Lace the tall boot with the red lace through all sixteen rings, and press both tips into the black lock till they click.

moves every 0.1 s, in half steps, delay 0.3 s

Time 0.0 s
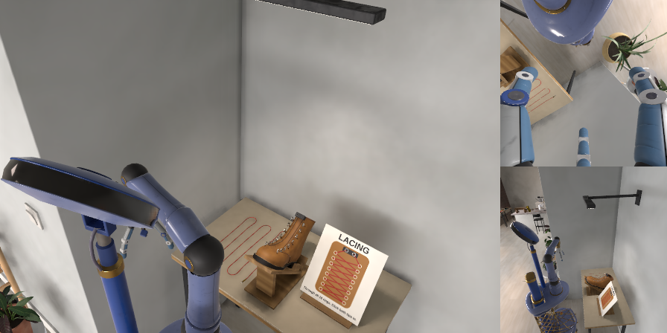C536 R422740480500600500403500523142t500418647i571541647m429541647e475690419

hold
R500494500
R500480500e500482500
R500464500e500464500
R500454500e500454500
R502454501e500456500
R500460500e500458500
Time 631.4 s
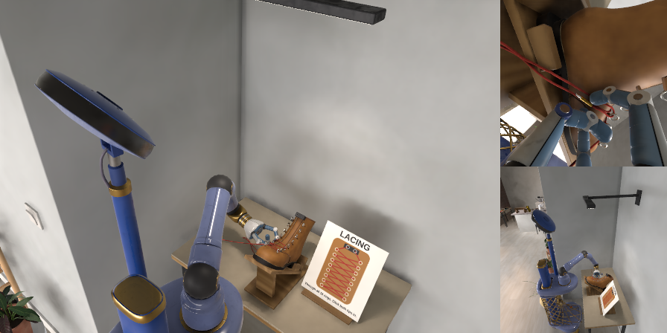C536 R529812544569525433520403484027t500527598i516509632m484509632e477732537

Rt500500498
Rt500499499
hold
R502500496t500499499
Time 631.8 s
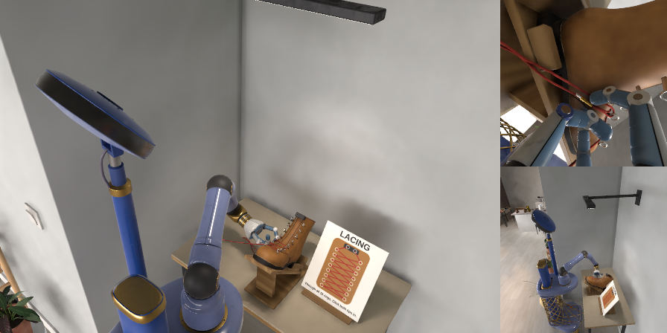C536 R529812544569525433520403484027t500527598i516509632m484509632e477732537

R504500495t500500499
Rt500501500
hold
Rt500500502
Rt500500502
hold
Rt500500498
R505502494t500499499
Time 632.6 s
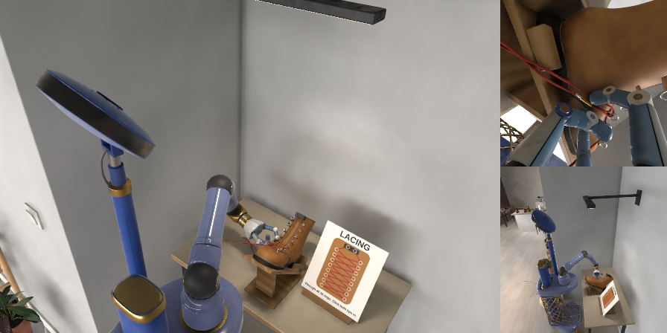C536 R529812544569525433520403484027t500527599i516509632m484509632e477732537

Rt500499499
Rt500499499
Rt500500499
hold
Rt500501501
hold
R508502493t500501502
hold
Rt500499498
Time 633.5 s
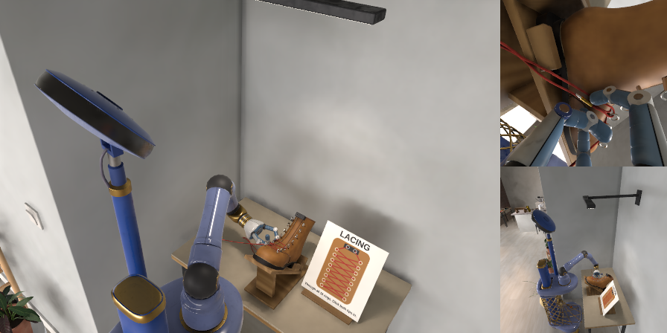C536 R529812544569525433520403484027t500527598i517509632m484509631e477732537

Rt500499499
Rt500499499
Rt500500499
R505500494502502501500t500500499
R504498495t500501500
R504496495t500500501
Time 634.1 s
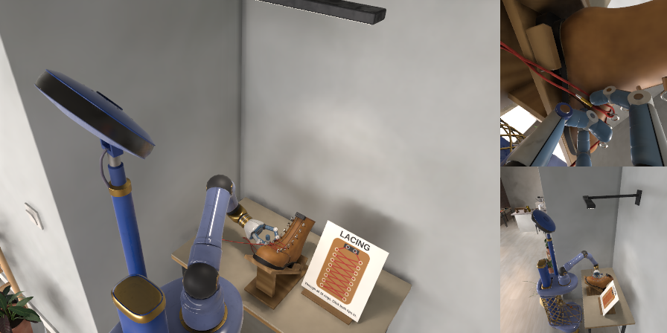C536 R529812544570525433520403484026t500527598i516509631m484509631e477732537

R505494494t500500502
R508496493t500500502
R508498493
R508500493t500500498
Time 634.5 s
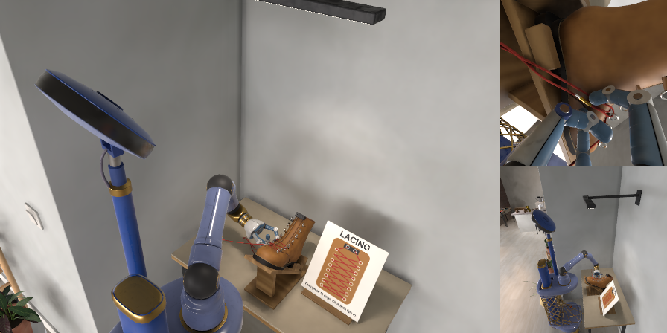C536 R530811544569526432520403483025t500527599i516507631m485507631e477731537

Rt500499499
Rt500499499
Rt500500499
Rt500500499
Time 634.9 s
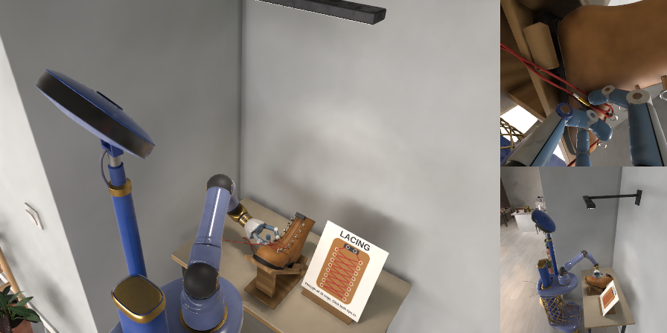C536 R530811544569526432520403484025t500527598i516507631m484507631e478731537

Rt500501500
hold
R505498494t500501502
R504496495
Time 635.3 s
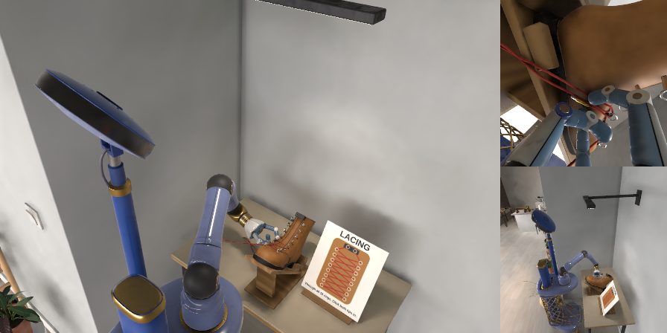C536 R530811544569526432520403484025t500527597i516507631m484507631e478731537

hold
R505496494t500499499
R506498492t500499499
R508498493
